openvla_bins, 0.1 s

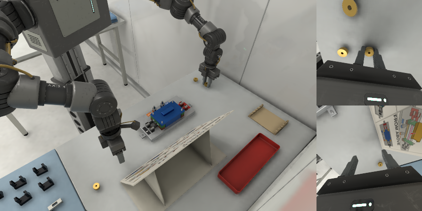R -153 174 765, 2 68 73, 47 64 -61, 71. L 280 -125 1174, 2 68 73, 61 57 -55, 23. Base. Camera 797, -2 -68 -73

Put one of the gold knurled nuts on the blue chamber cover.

128 128 128 128 128 128 164 128 127 127 128 128 128 1 128 128 128
